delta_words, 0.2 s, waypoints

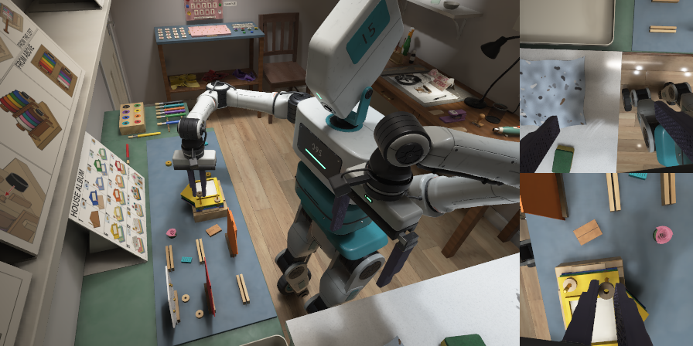R -187 776 790, 0 100 0, -100 0 -2, 21. L 204 509 367, 0 100 0, -45 0 89, 128. Base. Camera 912, 2 65 76, 100 -3 0

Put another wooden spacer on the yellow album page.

R down 9 cw 1 close 21 L right 0 B500500500
